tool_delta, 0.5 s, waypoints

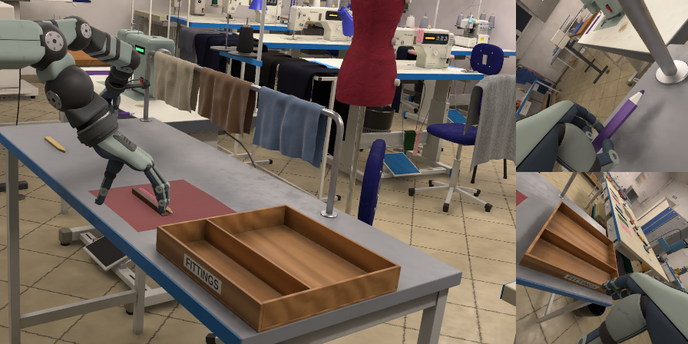R -168 380 1003, 0 100 0, 100 0 5, 81, tips 13 -10 103, 18 89 104, 3 90 105, -11 90 102. L -427 515 2097, 0 100 -1, 59 -1 -81, 4, tips 15 -27 90, 15 -49 91, 5 -38 54, -9 -36 48. Base. Camera 1354, 3 30 95, 100 -9 0

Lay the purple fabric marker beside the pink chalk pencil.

R500500500500500500500 L492544470500500516496t500496499i500502499m500500500r500500500 B500500500
